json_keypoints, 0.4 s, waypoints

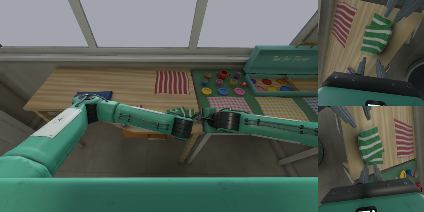R 493 -209 812, 54 28 -79, 82 2 57, 16. L 479 -77 821, 62 4 -78, -75 -26 -61, 30. Base. Head 0 52. Camera 130 -2 1395, 61 0 -79, 0 -100 0
{"right": {"points": [427.9, -242.9, 907.1, 478.5, -209.7, 802.0, 508.0, -209.1, 822.5]}, "left": {"points": [404.5, -81.7, 915.4, 460.2, -84.0, 806.2, 497.5, -70.9, 836.2]}, "base": [0.0, 0.0, 0.000], "head": [-0.002, 0.907]}

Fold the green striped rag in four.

{"right": {"points": [461.4, -253.2, 926.9, 496.2, -217.6, 816.5, 525.0, -217.5, 830.3]}, "left": {"points": [425.3, -85.3, 935.5, 472.0, -85.0, 822.2, 505.4, -57.9, 846.9]}}
